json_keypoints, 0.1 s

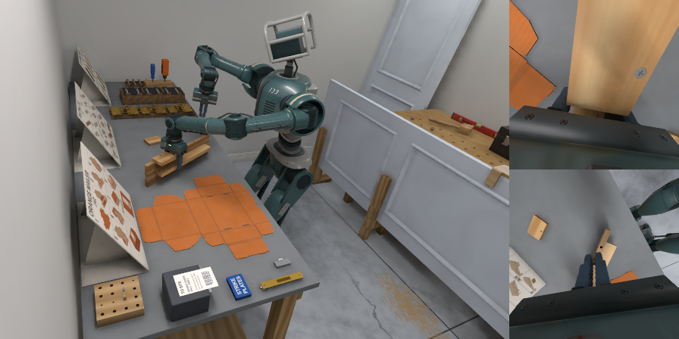R 363 -158 230, 3 -16 -99, -93 36 -9, 6. L 535 -2 62, 0 0 -100, 57 -82 0, 58. Base. Camera 856 1319 889, -42 -75 -52, -90 41 14
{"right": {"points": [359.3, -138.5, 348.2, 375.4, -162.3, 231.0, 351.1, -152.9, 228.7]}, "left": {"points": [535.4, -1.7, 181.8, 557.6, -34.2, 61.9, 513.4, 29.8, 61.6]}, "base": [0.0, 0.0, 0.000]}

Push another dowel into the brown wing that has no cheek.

{"right": {"points": [359.5, -128.9, 307.2, 372.2, -149.4, 189.3, 352.3, -147.5, 188.5]}, "left": {"points": [535.3, -1.3, 181.8, 546.4, -17.5, 61.9, 524.8, 13.8, 61.7]}, "base": [0.0, 0.1, 0.000]}
